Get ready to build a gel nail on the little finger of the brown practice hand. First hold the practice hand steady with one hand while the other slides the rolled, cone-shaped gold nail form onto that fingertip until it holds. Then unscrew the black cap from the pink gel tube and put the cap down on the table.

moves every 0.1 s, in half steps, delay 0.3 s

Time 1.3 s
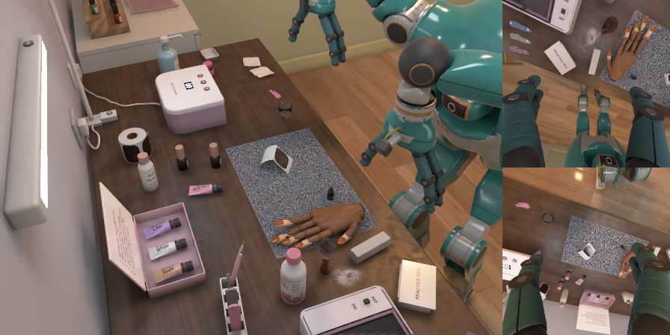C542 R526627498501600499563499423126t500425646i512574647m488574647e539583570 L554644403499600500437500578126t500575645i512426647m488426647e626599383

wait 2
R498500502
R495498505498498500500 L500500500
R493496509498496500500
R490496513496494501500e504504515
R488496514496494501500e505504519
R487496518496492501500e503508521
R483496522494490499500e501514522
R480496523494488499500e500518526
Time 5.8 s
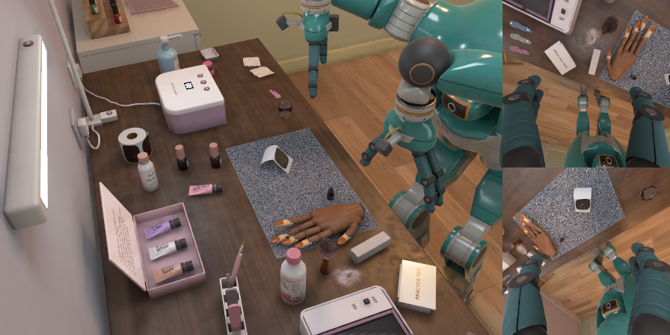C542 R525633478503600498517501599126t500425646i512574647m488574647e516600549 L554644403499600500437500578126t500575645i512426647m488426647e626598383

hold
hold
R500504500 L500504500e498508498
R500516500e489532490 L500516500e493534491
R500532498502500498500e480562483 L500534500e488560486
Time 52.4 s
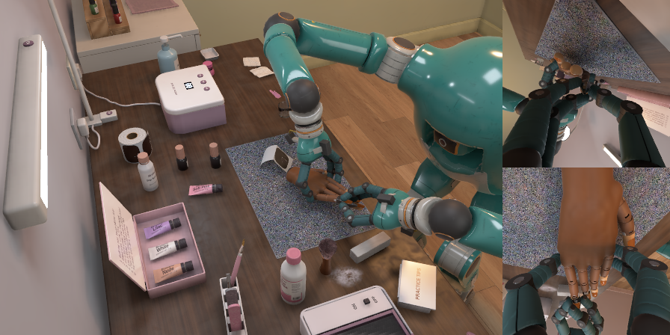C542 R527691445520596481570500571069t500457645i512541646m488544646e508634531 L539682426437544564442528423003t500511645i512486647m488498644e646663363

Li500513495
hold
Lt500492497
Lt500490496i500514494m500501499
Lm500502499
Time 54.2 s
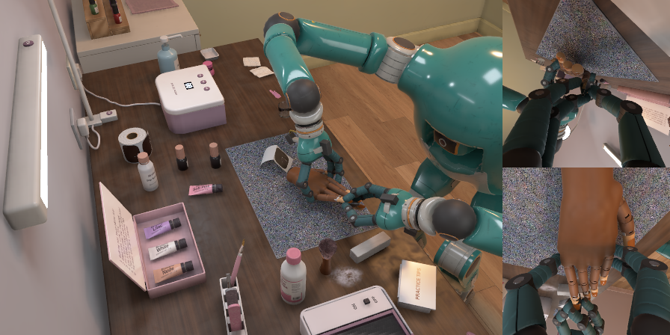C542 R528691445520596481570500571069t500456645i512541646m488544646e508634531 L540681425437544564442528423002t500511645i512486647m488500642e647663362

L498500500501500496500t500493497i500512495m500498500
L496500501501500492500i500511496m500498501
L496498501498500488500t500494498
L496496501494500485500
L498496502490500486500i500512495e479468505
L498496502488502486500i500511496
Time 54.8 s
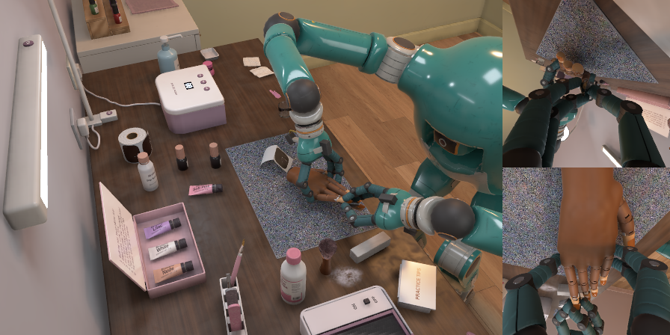C542 R528691445520596481570500571069t500456645i512541646m488544646e508634531 L540681425438546564443530423003t500512645i512486647m488497644e646662363

L496494501488502484500t500494498i500510496m500499500
L495492503486500484500t500495498
L497492504486500486500
L497494504488502488500i500509497
L498498502492502489500i500510496
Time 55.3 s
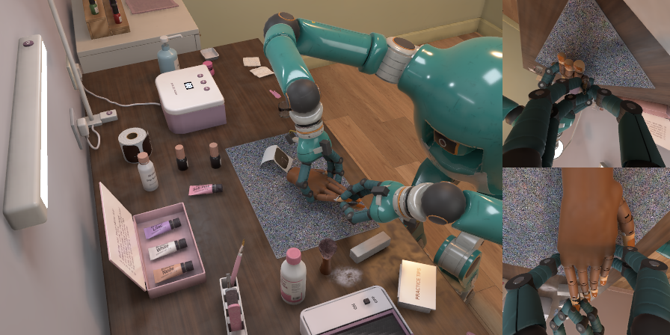C542 R528691445520596481571500571069t500456645i512541646m488544646e508634531 L539680426446559560447531421004t500512646i512486647m488496644e640655364

L498498500495500493500t500493497i500511496
Lm500501500
hold
Lt500493497i500512495
hold
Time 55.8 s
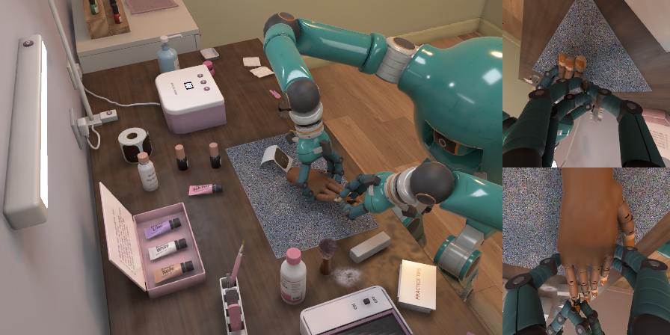C542 R528691445520596481571500571069t500456645i512541646m488544646e508634531 L538679426453570554449529419005t500512646i512486647m488496644e634650366

Li500511496
L500502502502500502500
L497504504503498505500
L495504503503498505500t500494498
L497502504503498505500
L497502504
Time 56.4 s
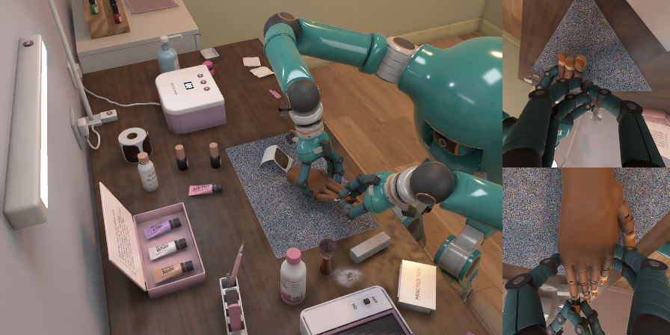C542 R528691445520596481571500571069t500456645i512541646m488544646e508634531 L538680426452569554449529419004t500512645i512486647m488497644e635650366

L497502504502500502500
hold
R502498498500498500500 Lt500494498i500510496m500499500
Lt500495498
L500502502
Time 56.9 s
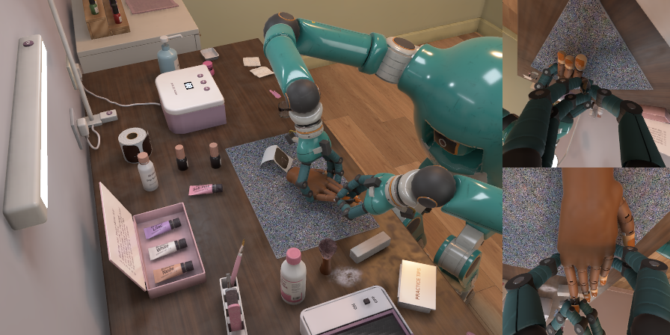C542 R527691445520596481571500571069t500456645i512541646m488544646e508634531 L537680427449566555449529419004t500512646i512486647m488497644e636651366

Lt500494498
L498502502t500492497i500512496m500501500
L497502504498500500500t500491496i500513495m500502499
L495502505498500498500m500503499
L495504505m500502499
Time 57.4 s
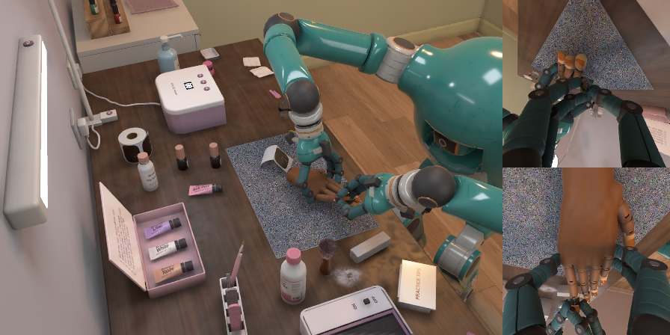C542 R527691445520596481570499571069t500456645i512541646m488544646e508634531 L537680427449566555449529419004t500512646i512486647m488496644e636651366

L497504506
L497504506498500500500t500491497i500514495
Lt500491496
Lt500490496i500515494m500501499
hold
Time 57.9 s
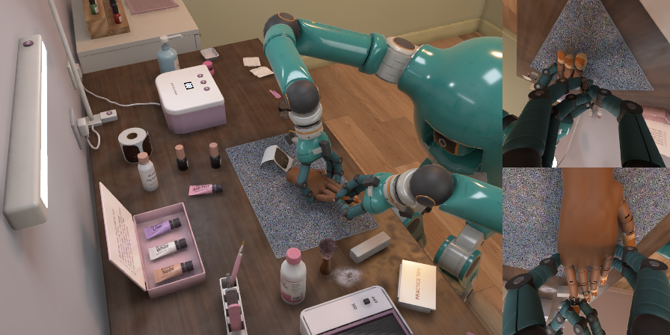C542 R527691446520596481570499571069t500456645i512541646m488544646e508634531 L537680427450567555450529418003t500511645i512486647m488498643e635651366

R503494496
Re502494498 L499502504t500489496m500501500
L500500502t500489495i500516494
L502500500m500501500
L504498499i500515494
L504498499
L504498499t500490496
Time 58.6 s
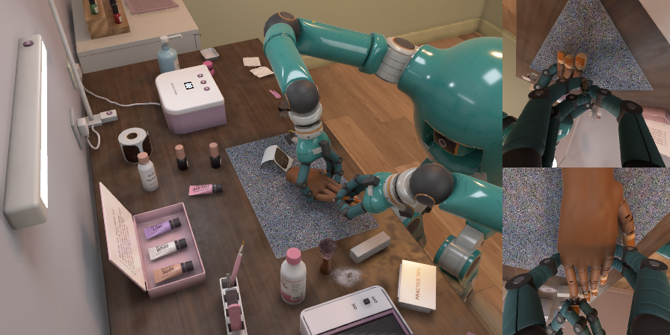C542 R527691446520596481570499571069t500456645i512541646m488544646e509634531 L537680427450568554450528418002t500511645i512486647m488499643e635651366

L502500498
hold
hold
Lt500491496i500514494m500499500
hold
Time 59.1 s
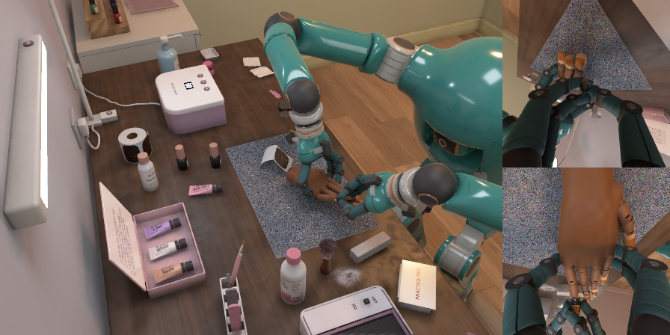C542 R528690445520596481570500571069t500456645i512541646m488544646e509634531 L538680426450568554450528418002t500511645i512486647m488500643e636651366

L502498498
hold
Lt500490496i500515494m500501500
Lt500489496i500516494
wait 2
Lt500491496i500514494m500499500
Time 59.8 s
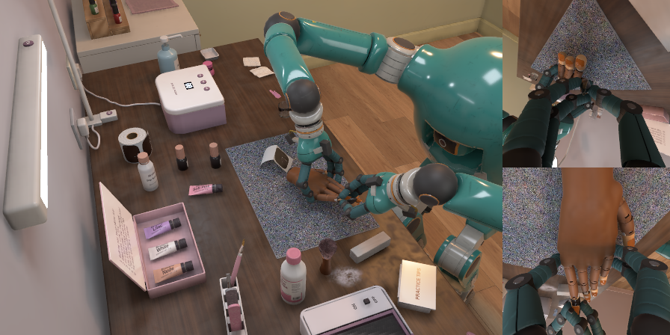C542 R528690445520596481570500571069t500456645i512541646m488544646e509634531 L538680426450568554450528418002t500511645i512486647m488499643e636651366

L500500498t500494497i500512495m500497501
L503498496t500496498i500511496
L505496495m500497501
L509494493t500493497i500513495m500499500
L512490490t500489495i500515494m500503499
L516488486t500488495
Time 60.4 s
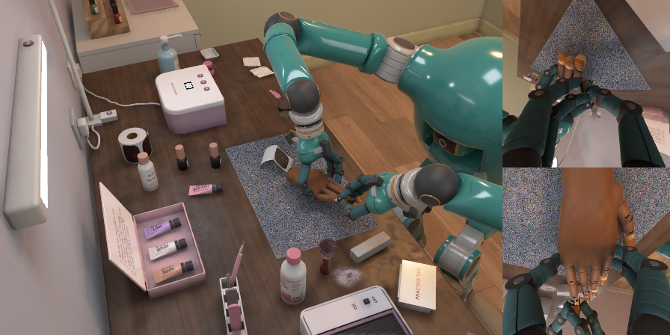C542 R528691445520596481570500571069t500456645i512541646m488544646e509634531 L539679426450568554450528418004t500512645i512486647m488497644e636651366

L519486483i500516494m500504499
L521484479
L521484481t500490496i500515494m500501500
L516488486t500492496i500514494m500499500
L511492492t500493497i500513495m500498501
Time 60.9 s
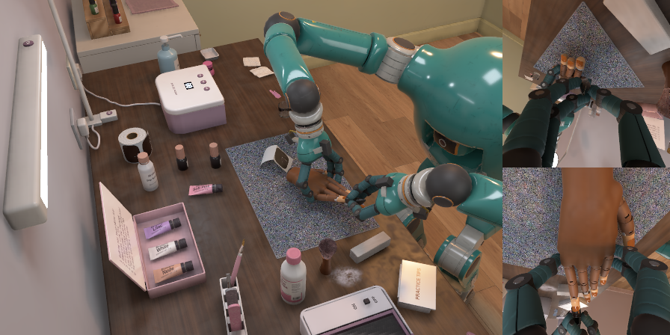C542 R528690445520596481570500571069t500456645i512541646m488544646e509634531 L543676422450568554450528418002t500511645i512485647m488500643e641650365

L505496495t500494498i500512495m500497501
Li500513495m500498501
Lt500493497
hold
hold
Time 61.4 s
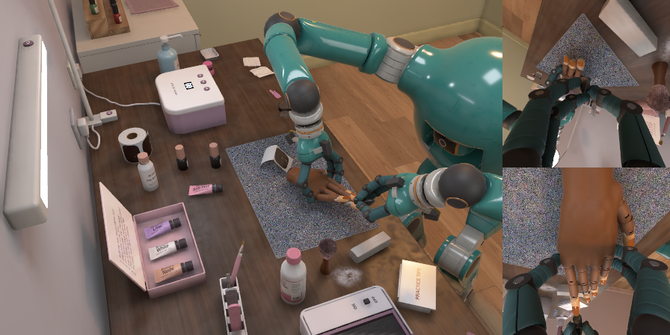C542 R528690445520596481570500571069t500456645i512541646m488544646e509634531 L546674419450568554450528418003t500512645i512486647m488498644e645649364

L497504504t500494497i500512495m500499500
L493506507t500493497
L488510512
L486512514t500489496i500514494m500502499
L486512514t500488495i500515494m500504498
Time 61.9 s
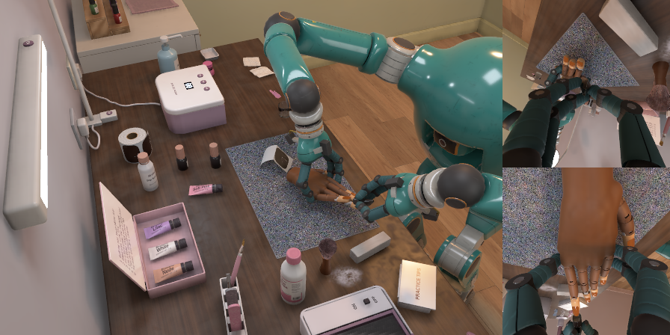C542 R528690445520596481570500571069t500456645i512541646m488544646e509634531 L545674419450568554450528418004t500512645i512486647m488497644e645649364

L486510514
L486508512m500502499
L486508512t500490496e485498504
L488510510e487494504
L491508509t500491496i500514494m500499500e492496503
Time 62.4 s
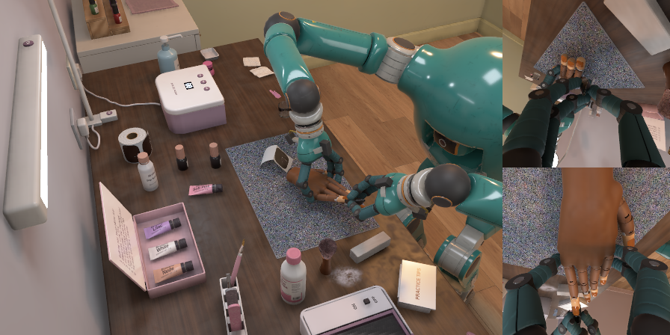C542 R528690445520596481570500571069t500456645i512541646m488544646e509634531 L541677423450568554450528418002t500511645i512486647m488500642e640650365

L493504507i500514495m500499501e490504502
L493504505e490504502
L495504505i500514494
L495502505
L497502504t500492497i500513495m500499500
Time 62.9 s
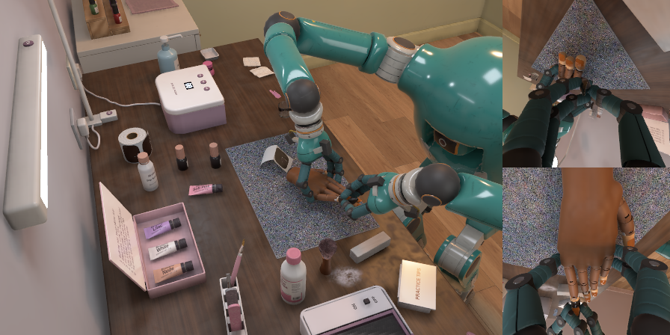C542 R528690445520596481570500571069t500456645i512541646m488544646e509633531 L539679426450568554450528418002t500511645i512486647m488499643e637650366

L498502502t500493497
hold
Li500514495
Lt500491496i500515494m500501500
Lt500490496
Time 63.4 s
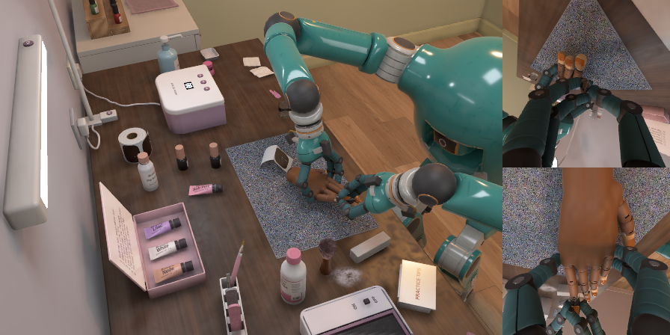C542 R527691445520596481570500571069t500456645i512541646m488544646e509633531 L538680426450568554450528418003t500511645i512486647m488498643e636650366

Lm500502500
Lm500501499
L497502504498500498500
L495504505t500492497i500514495
L495504505498500498500m500499501
L495504505498498498500
L495502505498498498500t500491496i500515494
L497502506
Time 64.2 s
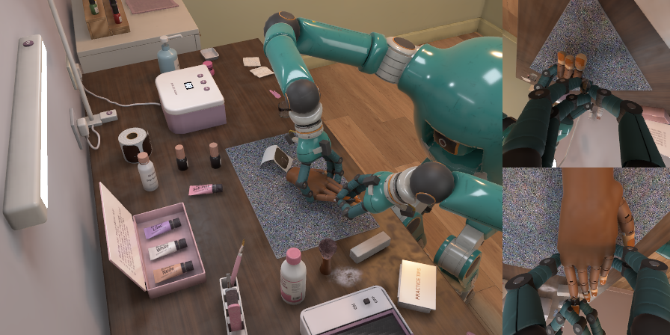C542 R527691445520596481570499571069t500456645i512541646m488544646e509633531 L537680427451569553450528418002t500511645i512486647m488499642e635650366

Lt500492497i500514495
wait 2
L497504506
L495504505
L495504507i500513495
L495504507
L495504507
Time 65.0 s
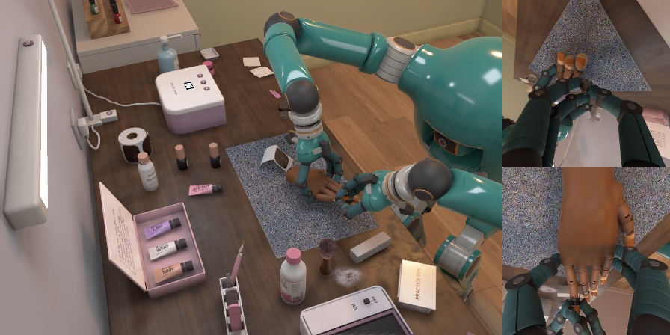C542 R527691446520596481570499571069t500456645i512541646m488544646e509634531 L537680427451570552451528417003t500512645i512486647m488498644e634649367

hold
hold
L499504504
L502502502
L502500500
L504498499i500514495
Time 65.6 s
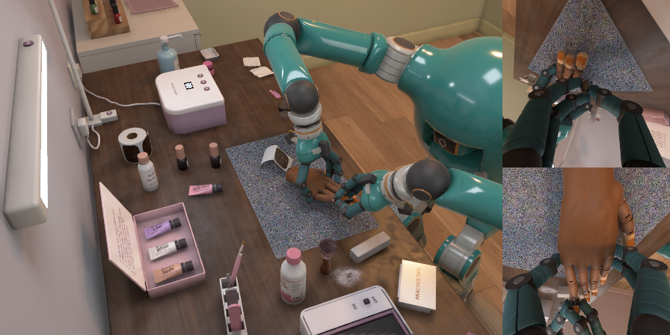C542 R527691446520596482571499571069t500456645i512541646m488544646e509634531 L537680427451570552451528417003t500512645i512486647m488498644e633649367

L504498499
L502498498
L502500498
hold
L500500500
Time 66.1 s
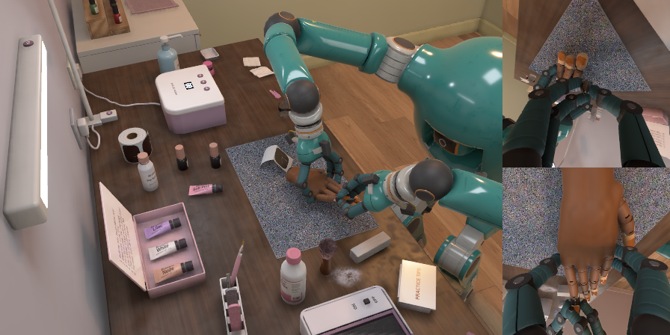C542 R527691445520596481570499571069t500456645i512541646m488544646e509633531 L538680427451570552451528417003t500512645i512486647m488498644e634649366

hold
Lt500494498i500510496
Lt500498499i500503499
Lt500501500i500499500m500499500
Lt500502500i500498500m500498500
Lt500503500i500497500m500496500
Lt500504500i500496500m500495501
Lt500507500i500495500m500488502
Lt500505500i500498499m500488502
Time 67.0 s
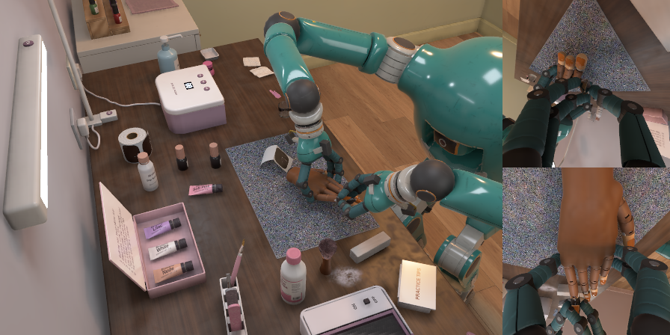C542 R528691445520596481570500571069t500456645i512541646m488544646e509633531 L538680426451570552451528417006t500513645i512484647m488498644e635649366

Li500500499m500490502
Lm500494501
Li500501500
hold
Lm500499500
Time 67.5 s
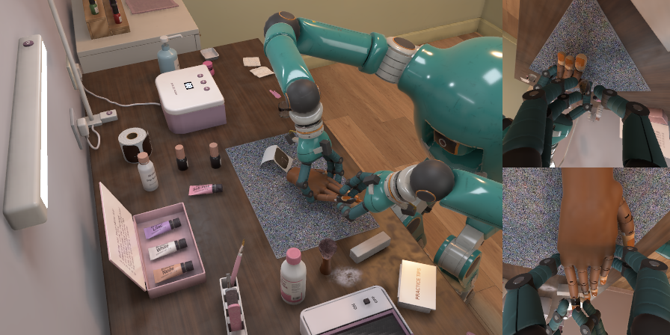C542 R528690445520596481570500571069t500456645i512541646m488544646e509633531 L538680427451570552451528417020t500520645i512480647m488485646e635649366

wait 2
L502498498
L507494495
L511490492
L516486486
L521478481
L523472479
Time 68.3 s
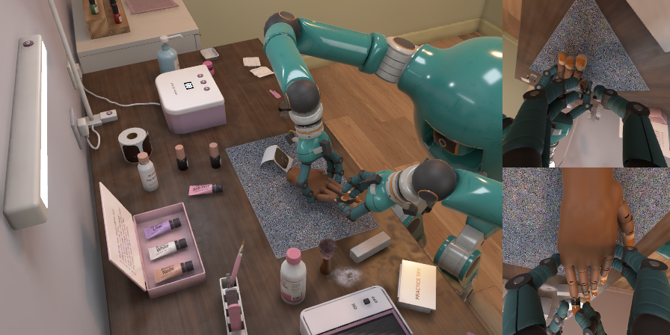C542 R528691445520596481570500571069t500456645i512541646m488544646e509633531 L539679426451570552451528417022t500520645i512481647m488482646e635649366

L526464477498502500500
L528456476498504502500t500504500i500496500m500495500
R500498500500504500500 L527450470493508509500t500505500i500495500m500494500
R500498498502508500500 L525452467487516516500
R501496496502516500500 L524458463480524527500
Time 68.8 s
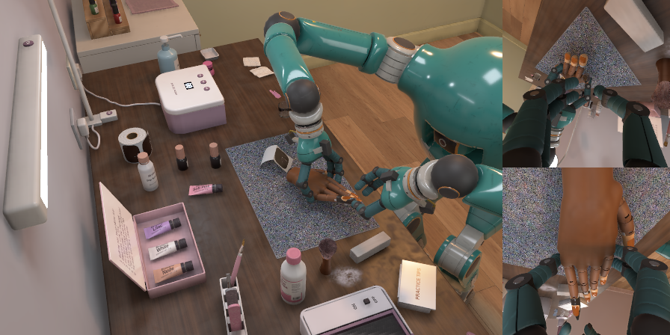C542 R528691445520596481570500571069t500456645i512541646m488544646e509633531 L545672420451570552451527417022t500520645i512481647m488482646e641647365

R501496494502526502500 L520466460475532535500
R501496490502538502500 L520468462470536540500
R500496488502546502500 L518472462468538542500
R500496488502548500500e507480493 L515474464464538541500e534502501
R500496486502548500500 L515478468464536541500
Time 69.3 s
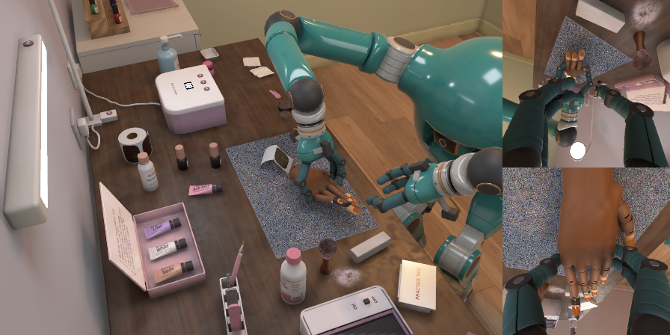C542 R528690444516597479581500559069t500456645i512541646m488544646e509633531 L551660411446567551431500428032t500525645i512476647m488476646e650645364

R500498486502550500500 L514478472462534541500
R500498484502550500500 L514482474462534541500
R500498484502550500500 L512480473462534541500
R500498484502550500500 L512480473462534541500
R498500484502550500500e511480477 L512482475464530537500
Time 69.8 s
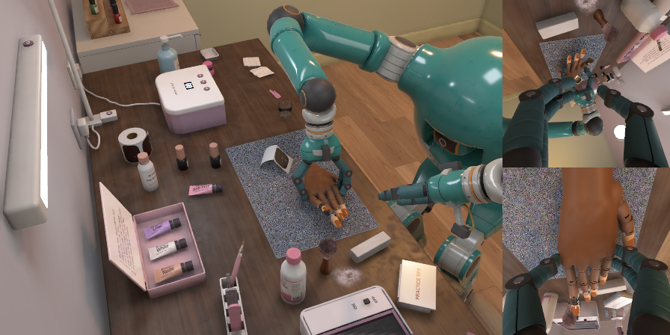C542 R527690440505597476598499517069t500456645i512541646m488544646e511628528 L555653402438561549422451462032t500525645i512476647m488476646e659647363

R498500484502550498500e514478476 L509486479469526532500
R498498484500550498500 L506490487478520523500
R499498482500550500500 L503494492488512514500
R499500482502550500500 L503498496493504507500
R499500480502550498500 L500500498
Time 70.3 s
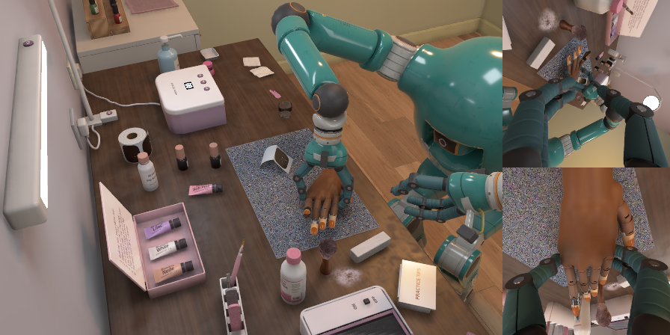C542 R527690436494597478596499471069t500456645i512541646m488544646e513624522 L558649395432554549439421502032t500525645i512476647m488476646e665649363

R497502479502550498500 L500500500500500500500
R497506479503548496500
R499510480503546494500
R499514482505542495500
R496518485505532493500
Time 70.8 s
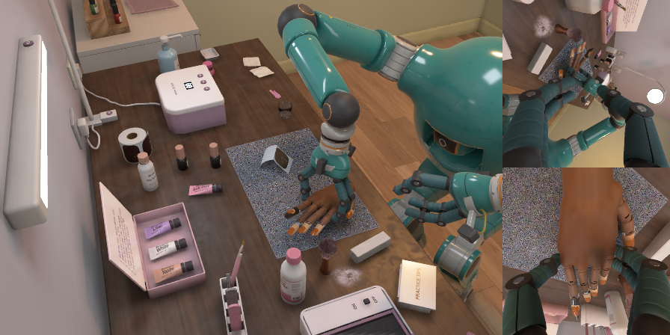C542 R526690431486598485572500431069t500456645i512541646m488544646e517621513 L558648395431553549443418508032t500525645i512476647m488476646e666650363

R496518487505524493500
R497516492505516493500e505508479
R501514494503508494500e504504486
R500508498501504496500
R500504500
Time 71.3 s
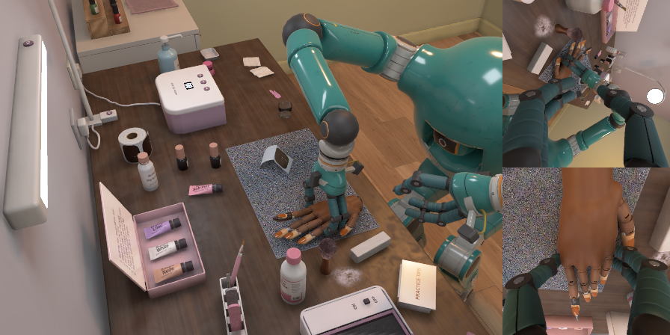C542 R525695426489599494547500412069t500456645i512541646m488544646e519623503 L558648395431553549443418508032t500525645i512476647m488476646e666650363

R500502500
hold
hold
R498502500t500522497i500483498m500481498
Rt500507500i500494500m500494500
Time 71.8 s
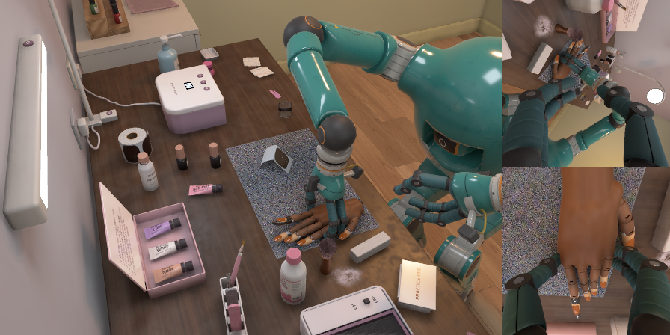C542 R525696426491599495544499410069t500456645i512541646m488544646e520624502 L558648395431553549443418508032t500525645i512476647m488476646e666650363

Rt500499500i500501500m500501500
Rt500498500i500502500m500502500
Rt500498500i500503500m500503500
Rt500497500i500504500m500504500
Rt500497500i500505500m500504500
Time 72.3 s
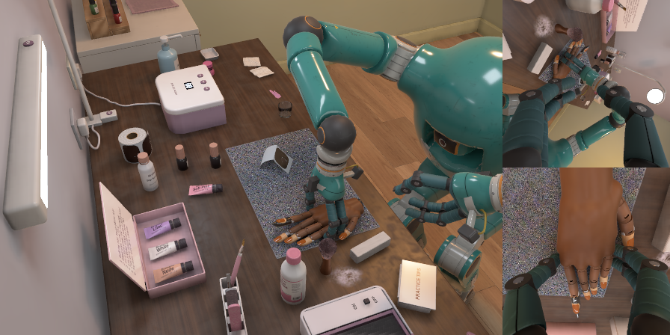C542 R525697426491599495544499410072t500454645i512542646m488545646e520624502 L558648395431553549443418508032t500525645i512476647m488476646e666650363

Rm500501500
Rt500499500
hold
Ri500502500
Ri500503500
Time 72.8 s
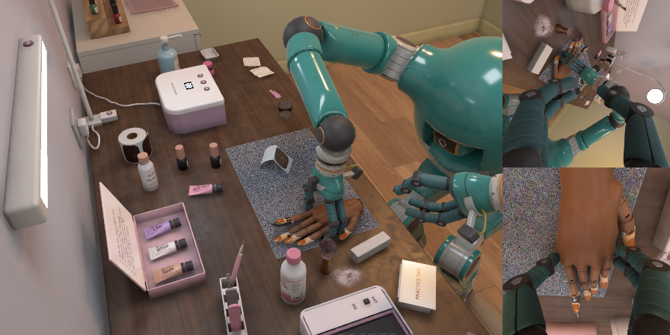C542 R525697426491599495544499410080t500451645i512546646m488549646e520624502 L558648395431553549443418508032t500525645i512476647m488476646e666650363

R500500502
hold
Ri500502500
R500494500
R500488500
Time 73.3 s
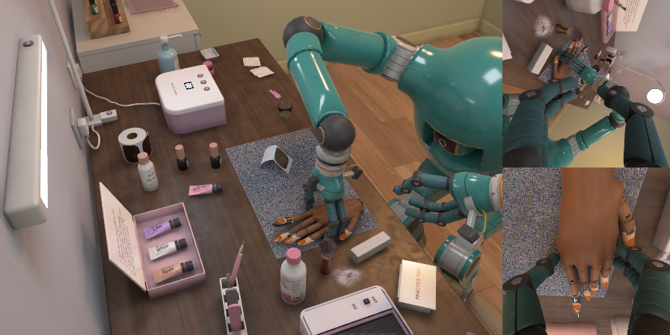C542 R525697426491599495544499410080t500451645i512548647m488548646e519624502 L558648395431553549443418508032t500525645i512476647m488476646e666650363

R500474500
R498460502502498500500t500504500i500496500m500495500
R491450505502490500500t500512500i500488500m500488500
R483446508504478503500i500488500m500488500
R470452514507460507500i500488500m500488500
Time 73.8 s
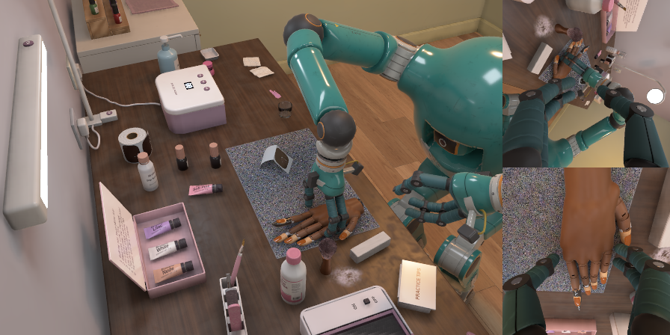C542 R525693426491599495544499410081t500451646i512549647m488548646e520623502 L558648395431553549443418508032t500525645i512476647m488476646e666650363

R459460520510442512500t500510500i500488500m500488500
R448468523512428514500t500511500i500488500m500488500e487508522
R444476526514422514500t500502500i500498500m500499500e480518525
R441482530516418514500t500509498i500493499m500493499e482514528
R441482530518418515500t500502500i500498500m500499500e488506529
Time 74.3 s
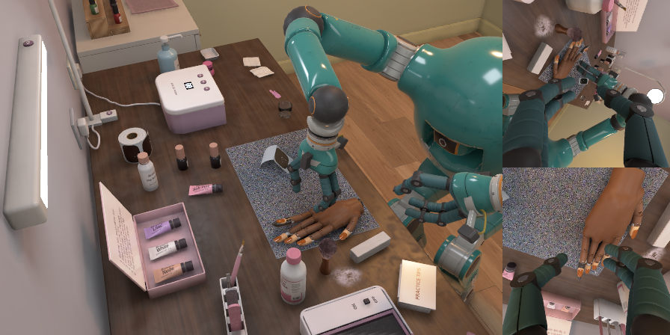C542 R517680430486599497573508432050t500465646i512533647m488532647e520620506 L558648395431553549443418508032t500525645i512476647m488476646e666650363

R441484528520418513500t500511498i500492499m500492499e491504523 L500500502
R441488528522418513500t500501500i500498500m500499500e492502525 L495500503498502502500
R441490528522418513500t500506499i500495499m500495499 L486500510491508507500
R443494528524420514500t500498501i500501500m500501500 L475500519482514512500
R441498528526420514500t500498501m500501501 L461498531473522520500
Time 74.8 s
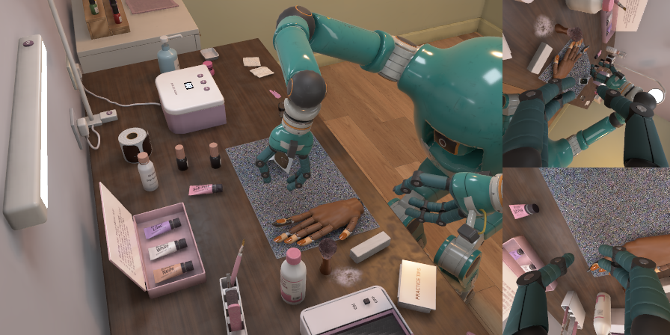C542 R501675438476597498597524503032t500475645i512525646m488524646e516623513 L558648395431553549443418508032t500525645i512476647m488476646e666650363

R441502530529420512500i500502501 L452500539464528525500e448504498
R441506530530420513500e492506525 L445500542459530528500
R443510530530422513500 L443498544459532528500
R443510528532422513500 L443498546459532530500
R441518528535424511500 L443502546459532528500
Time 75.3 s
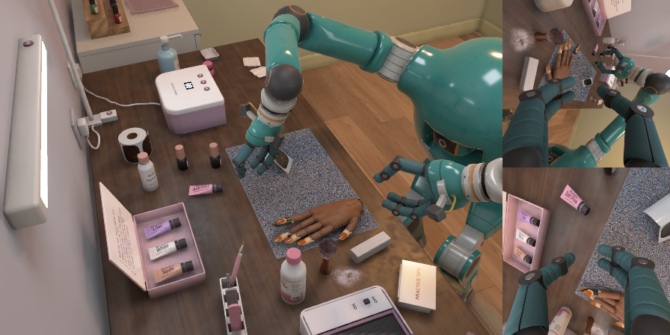C542 R485674446466594499564524573033t500474645i512525646m488525647e513625520 L549648402431553549461416537032t500525645i512476647m488476646e656651362

R442518526535424511500 L443500546457532530500
R445520528535430511500 L443500544457532530500
R456526522529442510500 L443500546459532530500
R469532516521458507500 L443500544459530528500
R482534510512476504500e497508510 L450500539462528527500
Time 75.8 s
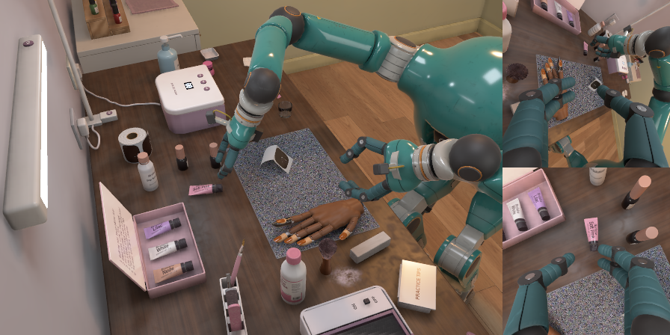C542 R469678453457590500498499600034t500474645i512525647m488525647e511628526 L533648415431553550501432573032t500525645i512476647m488476646e638653365

R493530505504488503500 L457498534468524524500
R500522500502496500500 L470500524477518517500
R500514500 L482500515486510510500
R500508500
L498500502
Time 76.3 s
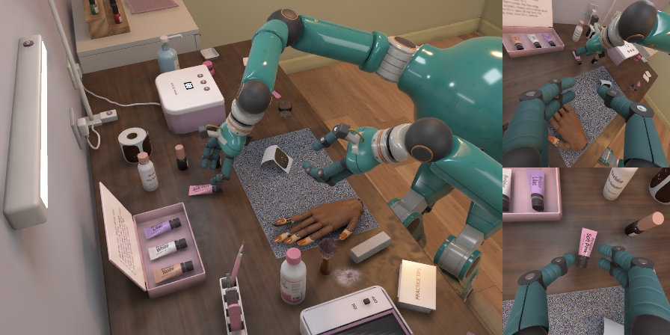C542 R463686457452588499471485595034t500474645i512525647m488525647e510631530 L520647426431553550535464587032t500525645i512476647m488476646e622653371

L500500500500500500500
hold
Ri500499500m500499500
R500504500t500505499i500495499m500495499
R498508500t500501500i500499500m500499500
R494518499t500507498i500495498m500494498
R490524497t500499500i500501500m500501500
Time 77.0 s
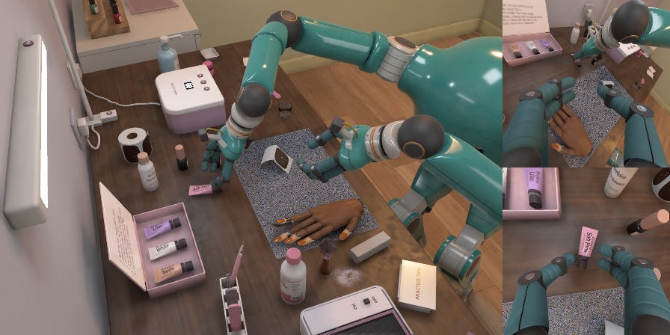C542 R463687457453588500471485595034t500474645i512525647m488525647e509632529 L518648427431553549538469587032t500525645i512476647m488476646e619653373

R490526499
R490526499t500497501i500502501
R490522499
R490518499
R492514501
